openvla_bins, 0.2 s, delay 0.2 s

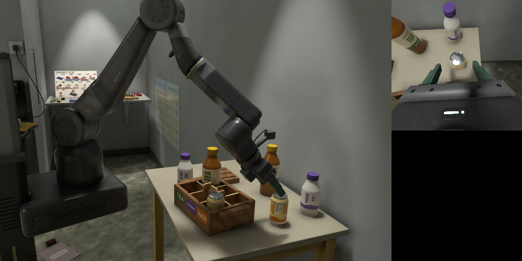R 226 166 937, 57 68 45, 40 24 -88, 77. Base. Camera 525, 2 -97 -25

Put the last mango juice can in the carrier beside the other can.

137 139 135 128 128 128 179 128 128 128
